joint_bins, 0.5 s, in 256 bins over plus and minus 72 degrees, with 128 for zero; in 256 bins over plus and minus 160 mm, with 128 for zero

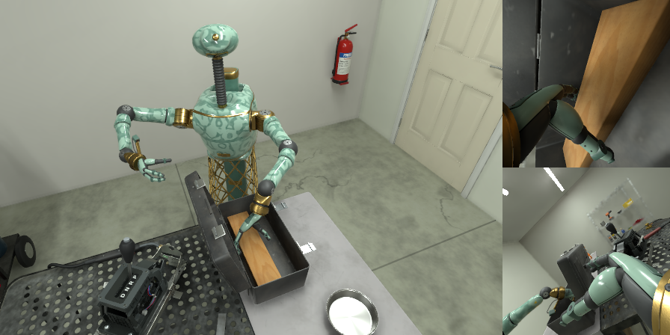R joints 138 64 27 104 47 -39 -41, 433 -137 224, -9 100 -3, 99 9 6, 81, tips 13 -10 103, 18 89 104, 3 90 105. L joints 91 33 83 58 94 44 132, 585 189 30, 38 31 -87, -48 87 10, 81, tips 13 15 101, 17 -100 97, 4 -95 103. Torso joints 581. Camera 1246 292 905, -77 -12 -63, -12 99 -4

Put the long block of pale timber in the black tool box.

128 128 128 128 128 128 128 255 128 128 128 128 128 128 128 128 128 133 129 128 130 129 132 129 255 128 128 128 128 131 130 128 128 128 128
